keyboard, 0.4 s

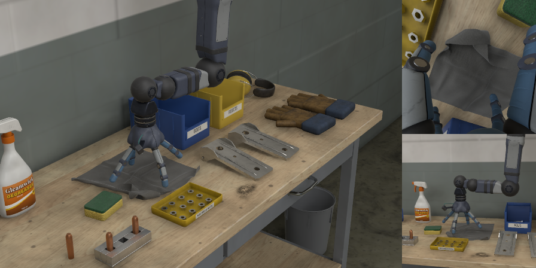R -161 898 1661, 0 100 0, -62 0 78, 150, tips 0 -86 146, 114 0 129, 0 83 148, -115 0 129. Base. Camera 1848, 0 43 90, 100 1 0

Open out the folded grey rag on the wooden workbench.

> a2 r2 w1 q2 thumb 0 5 0 middle 0 -3 0
